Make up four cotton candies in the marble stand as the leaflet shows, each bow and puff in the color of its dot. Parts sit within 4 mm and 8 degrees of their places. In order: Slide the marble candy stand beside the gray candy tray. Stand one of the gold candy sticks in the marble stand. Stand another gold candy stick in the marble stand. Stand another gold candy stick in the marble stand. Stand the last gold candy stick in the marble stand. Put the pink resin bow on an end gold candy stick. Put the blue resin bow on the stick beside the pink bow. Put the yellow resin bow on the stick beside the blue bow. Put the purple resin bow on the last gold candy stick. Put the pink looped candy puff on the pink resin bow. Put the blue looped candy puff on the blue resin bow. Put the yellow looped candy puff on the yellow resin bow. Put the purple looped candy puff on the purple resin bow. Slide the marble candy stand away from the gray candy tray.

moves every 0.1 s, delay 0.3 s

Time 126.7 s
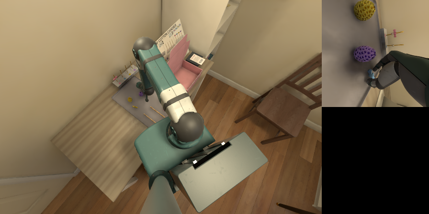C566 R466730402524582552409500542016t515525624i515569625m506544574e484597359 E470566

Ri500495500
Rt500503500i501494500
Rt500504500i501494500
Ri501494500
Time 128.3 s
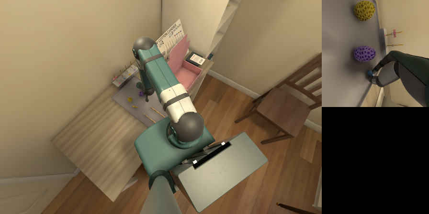C566 R466730402524582552409500542003t515533624i516557626m506544568e484597359 E470566

R494480503500499500500
R486476507501497499500
R473471513501494498500
R462468520501493498500
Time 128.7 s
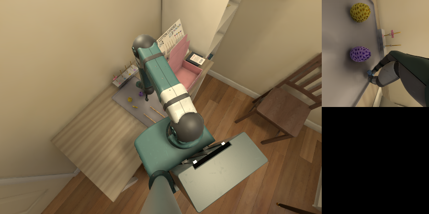C566 R465726402524582552409500542003t515533624i516557626m506544568e485594358 E470566

R456468524501493499500
R454470525501494500500
R453472525500495500500
R453473524500496501500
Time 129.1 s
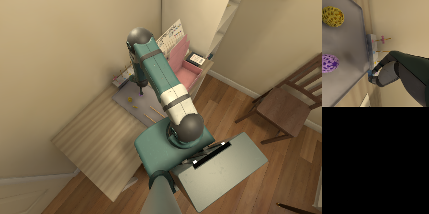C566 R452713409521580555406502534003t515533624i516557626m506544568e482584354 E470566

R452474522500496501500
R454478520500496501500
R465487515499498501500
R477496509
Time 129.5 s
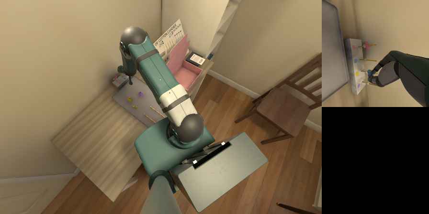C566 R432701420517580557404501527003t515533624i516557626m506544568e478580349 E470566

R489505504499500501500
R497511501
R499508499
R500503499501500501500
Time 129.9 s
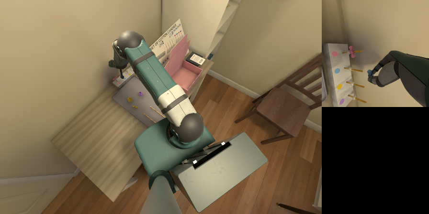C566 R419696426515581556403501524003t515533624i516557626m506544568e475583348 E470566

hold
hold
R500500496499500500500
R499500493497500500500
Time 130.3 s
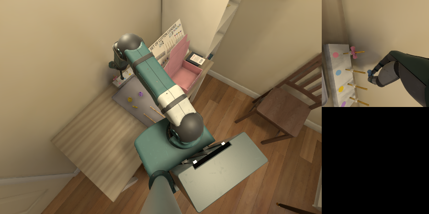C566 R418700426514581557403500525003t515533624i516557626m506544568e474586348 E470566

R499502494
R500504497499500500500
R500504499
R500503500
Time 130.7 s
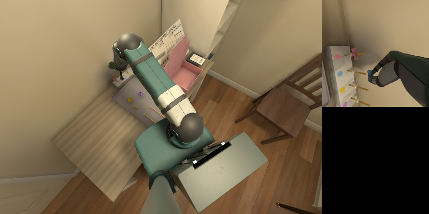C566 R418700424515582555403501525003t515533624i516557626m506544568e473585348 E470566

R500504499
R500504500
R500503500
hold
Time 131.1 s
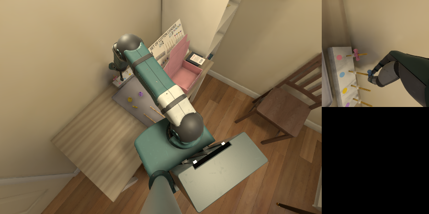C566 R418701423515583554403501525003t515533624i516557626m506544568e473586348 E470566

hold
hold
R500503500
R500506500
R499509500
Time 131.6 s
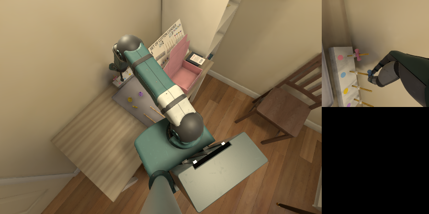C566 R418702423515583554403501525003t515533624i516557626m506544568e473587348 E470566

R499511500
R499514500
R499516499
R498512500
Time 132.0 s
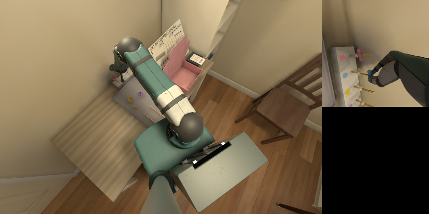C566 R418705423515583554403501525003t515533624i516557626m506544568e472589349 E470566

R499510500
R499507500
R500506499
R500503499
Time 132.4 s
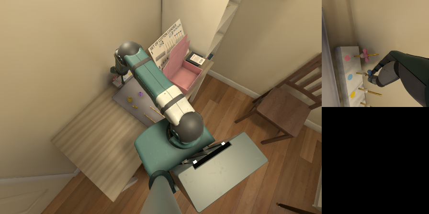C566 R417711423514583554403501525003t515533624i516557626m506544568e472594349 E470566

R500501500
hold
hold
Rt501503500i500497499
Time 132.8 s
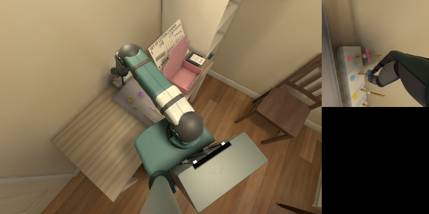C566 R417713423514583554403500525003t515533624i516557626m506544568e471597350 E470566

Rt500501500i500499500
Rt500499500i500501500
Rt500497500i500503500
Rt500495500i500505500
Rt500490499i499512499m500500502
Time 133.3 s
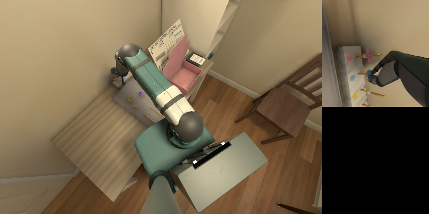C566 R417714423514583554403501525003t516532625i516557626m506544568e471597350 E470566

Rt500495500i499510500
Rm500500502
Rt500501500i500502500m500500502
Rm500500502
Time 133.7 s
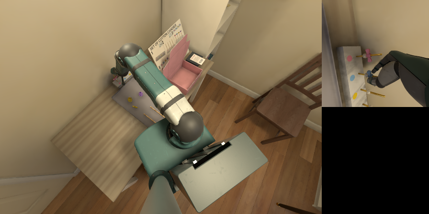C566 R417714423514583554403501525011t516527625i516562626m506544569e471597350 E470566

Rm500500502
Rm500500502
hold
Ri500499500
Rm500499501
R500500499499500500500
R498500496496503501500
R495500494493505503500
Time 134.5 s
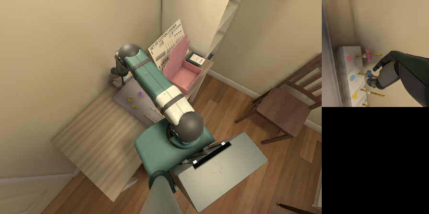C566 R417714423514583554403501525016t516525624i515569626m506544573e471597350 E470566

R493500495492506503500
R491501498492506503500
R492501500493505502500
R493500502495504501500
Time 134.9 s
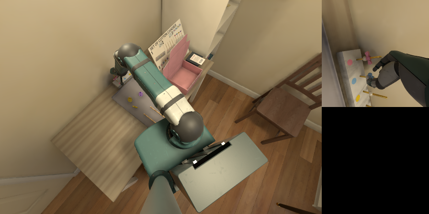C566 R416714421515587548404500529016t516525624i515568626m506543574e471596349 E470566

R496500501497502501500
hold
R500500500
hold
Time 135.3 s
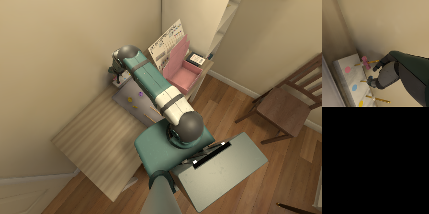C566 R413714421516591538407501536016t516525624i515568626m506543574e470598349 E470566

R500499500
R502493497
R504486494500501501500
R508483492500504505500
R512483491500508509500
R516485489499513514500
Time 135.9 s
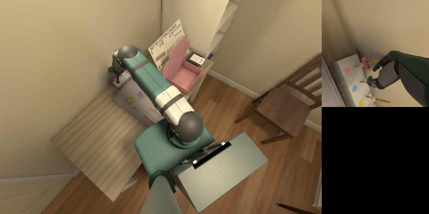C566 R413713420516591538407501536016t516525624i515568626m506543574e470597349 E470566

R520488486499516519500
R525492482498517521500
R527495478496517521500
R529499473495516521500
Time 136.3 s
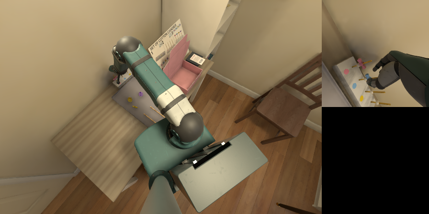C566 R417706416507593536413489547016t516525624i515568626m506543574e472587348 E470566

R531503469494516520500
R533506465492515520500
R535509463491515519500
R535511461491514519500
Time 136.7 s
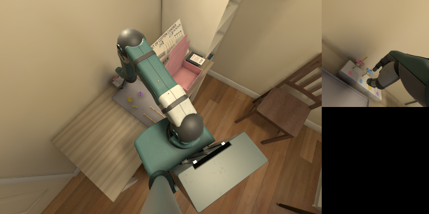C566 R428704406486594532435467568016t516525624i515568626m506543574e476581348 E470566

R534512460490514519500
R533514459489513518500
R532515459489513518500
R531516459488514519500
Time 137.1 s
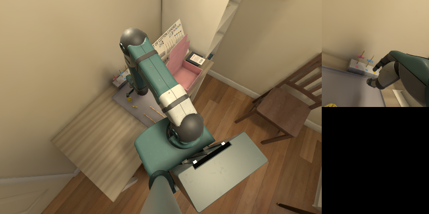C566 R442706390465590526463461584016t516525624i515568626m506543574e477583350 E470566

R528517461487514520500
R524519463485513519500
R518519467484513518500
R510519474486510516500
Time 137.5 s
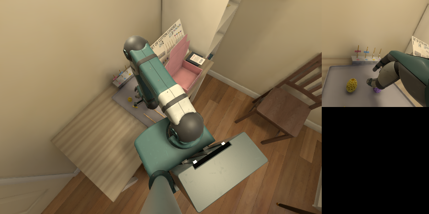C566 R455712372445581520491471595016t516525624i515568626m506543574e477594354 E470566

R502519482489507512500
R494516492494502506500
R489512499498499502500
R492506501
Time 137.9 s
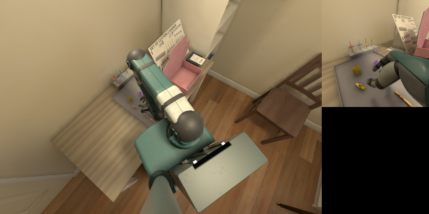C566 R463719358428568515515493599016t516525624i515568626m506543574e476609355 E470566

R498502500500499499500
hold
R500500500
R499500500
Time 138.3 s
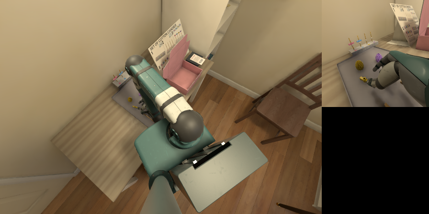C566 R460724356424564512516500599016t516525624i515568626m506543574e473614353 E470566

R493503501500499500500
R487506501500497500500
R485509501500497500500
R486511501500497500500
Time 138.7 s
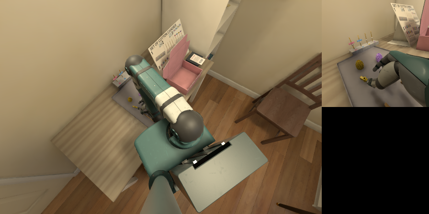C566 R459725356424564512515500599016t516525624i515568626m506543574e473614353 E470566

R490511501500498500500
R494510501
R497506500500499500500
hold
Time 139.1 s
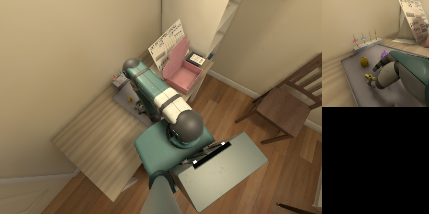C566 R453729356424564508510500599016t516525624i515568626m506543574e470616350 E470566

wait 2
R500499500t500504500i500494500
hold
R500499500t500504500i500494500
Rt499504500i500494500
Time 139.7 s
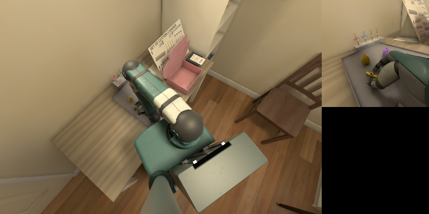C566 R452731356424564507509500600016t516525624i515568626m506543574e469618349 E470566

Rt499504500i500494500
Ri501494500
Rt500504500i501493500
Rt501500500i500497500
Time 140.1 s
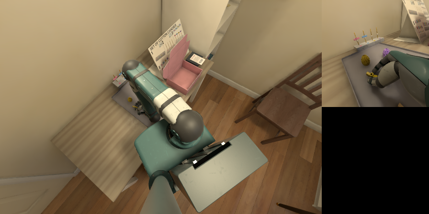C566 R452731356424564507509500600009t516529624i516562626m506543574e469618349 E470566

Rt501504499i501495498
Rt500506498i501492496m500500497
R499500500t501508498i501496498
Rt500511498i501494498m500500497
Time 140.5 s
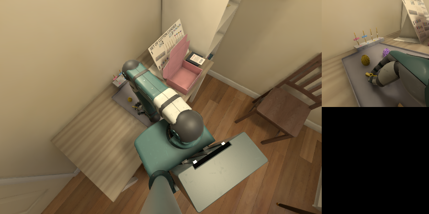C566 R452731356424564507509500600003t515532625i516557627m506543574e469618349 E470566

R500500500t501508499i501495499m500500497
Rt500506499m500500497
Rt500504499
hold
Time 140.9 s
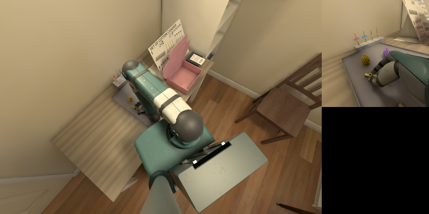C566 R452731356424564507509500600001t515533624i516555626m506543571e469618349 E470566

hold
R500493500
R500486501
R498480508500501500500
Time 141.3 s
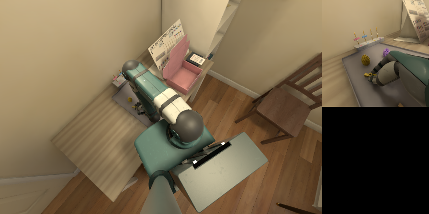C566 R452731356424564507509500600000t515534625i516555626m506543568e469618349 E470566

R495475517501502501500
R491472531502503501500
R487471544502504501500
R485473551501505501500
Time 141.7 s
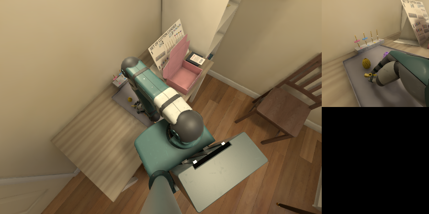C566 R452727357424564507510500600001t515534625i516555626m506543568e469612350 E470566

R484476554501504501500t501506499
R485479556501504500500
R488480557501504500500
R490481558501504500500m500501500
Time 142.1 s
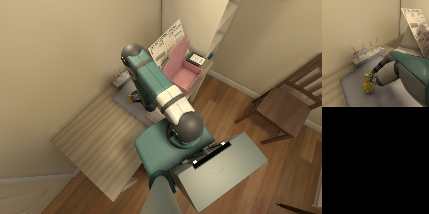C566 R446713375423563514516498599001t515533625i516555626m506543568e474597352 E470566

R491483558501504500500t502507498i501493498m500501499
R493483558500504500500t502508497i501492497
R495484557500504500500i501491497m500500498
R496485556500504500500m500500498
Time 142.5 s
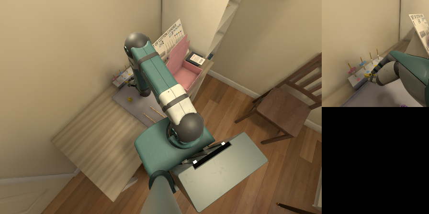C566 R439705400424562519522496598000t515534625i516555626m506543568e480588353 E470566

R497487553499504500500t500508498m500500498
R499494542498504500500
R500503528498503500500
R501509513
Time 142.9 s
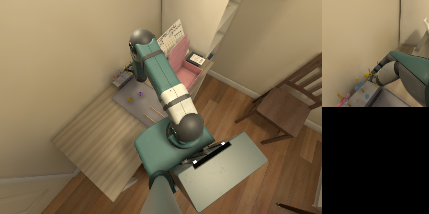C566 R436698421425562523527496596000t516534624i516554626m506544567e484587356 E470566

R502511504t501507498i501493497
R502508500t501505499i501495498m500500501
hold
Rm500500502
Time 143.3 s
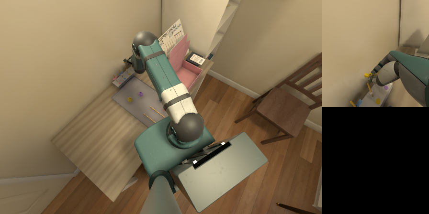C566 R434698437426563525531499595000t515534625i516554626m506544565e486591358 E470566

hold
R499500500
R493501497500499501500
R489501495
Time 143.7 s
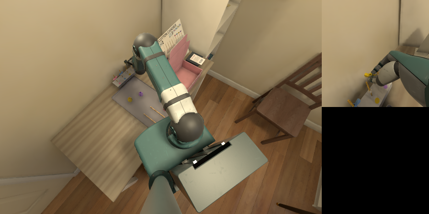C566 R435700438426563525532499595001t516533625i516555626m506544566e486593358 E470566

R490503495500499501500
R493504497500499501500
R497505499
R500505500
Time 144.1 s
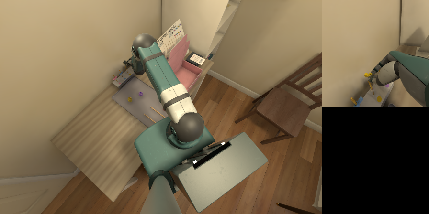C566 R432700437426562524531499595001t516533625i516555626m506544567e485593358 E470566

R501505500
R500504500
R500502500
hold
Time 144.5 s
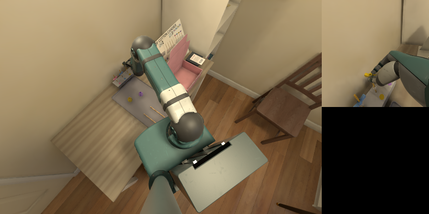C566 R430702436425562524530499595001t516533625i516555626m506544567e484595358 E470566

hold
R500503500
R500506500
R500510500
R501512500
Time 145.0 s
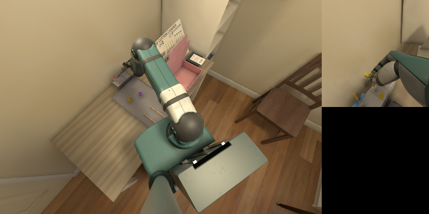C566 R430703436425562524530499595001t516533625i516555626m506544567e483596358 E470566

R500514500
R500515500
R500513500
R501509500
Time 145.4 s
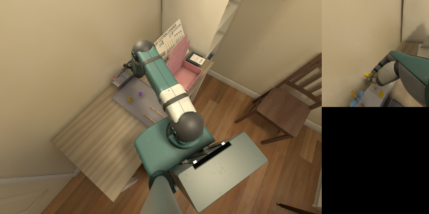C566 R430707436425562524530499595001t516533625i516555626m506544567e483600358 E470566

R501507500
R500506500t500506498m500500501
R500504500
hold
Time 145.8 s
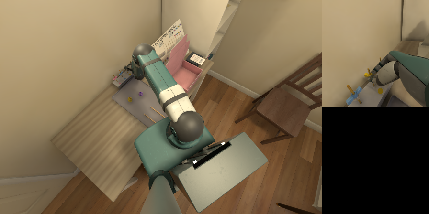C566 R430713436425562524530499595001t516533625i516555626m506544567e483605359 E470566

hold
Rt500504499i501496499
Rt500501500i500499500
Rt500499500i500501500
